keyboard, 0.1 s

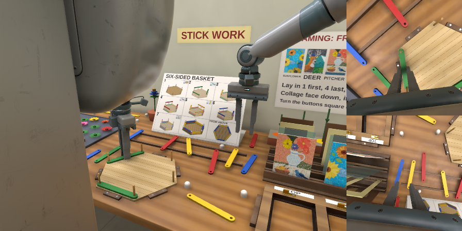R 251 318 762, 0 100 0, -90 0 44, 36. L -185 418 773, 0 100 0, 54 0 -84, 17. Base. Camera 440, 0 32 95, 100 1 0

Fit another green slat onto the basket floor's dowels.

L> x17
